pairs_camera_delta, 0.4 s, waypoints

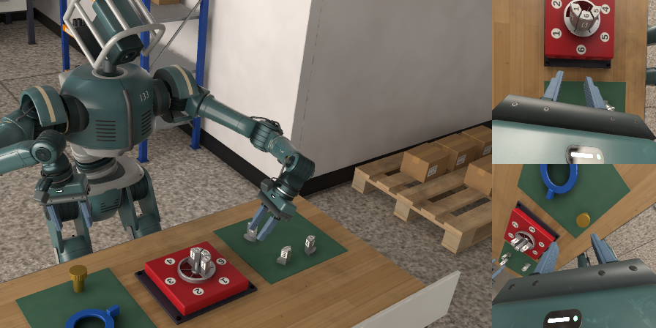R -409 140 1445, 12 85 51, -99 12 3, 62. L 31 180 1639, -54 82 19, -45 -47 76, 40. Base. Camera 1071, 10 -87 -48

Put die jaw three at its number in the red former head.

R: position x=+0 y=+0 z=+0 | L: position x=+98 y=+31 z=+58 rotation rx=+0.4 ry=-10.6 rz=-4.1 | base forward=+0 left=+0 turn_left=+0.0
